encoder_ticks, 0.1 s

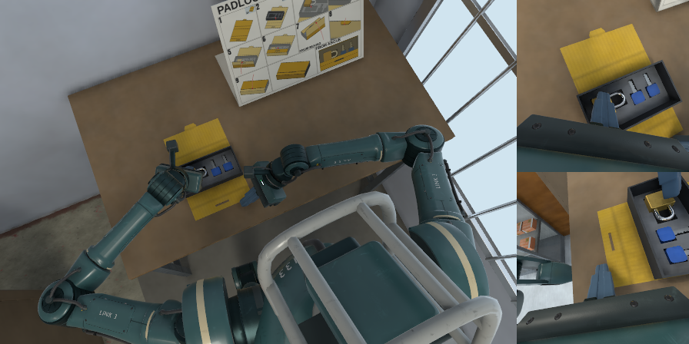R joints 66 23 -90 108 -97 50 -20, 327 95 16, -17 63 -76, 98 18 -7, 0. L joints 45 64 -57 124 -126 69 32, 443 225 34, 43 -19 -88, -43 -90 -1, 0. Torso joints 395. Base. Camera 103 127 1030, 28 -8 -96, -24 -97 1
2797,2313,1029,3273,950,2622,1816,0,2555,2772,1397,3464,620,2829,2408,0,395,0,0,2048

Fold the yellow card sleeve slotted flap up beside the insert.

2801,2311,1031,3270,948,2624,1815,1,2553,2769,1394,3459,620,2828,2406,0,395,0,0,2048
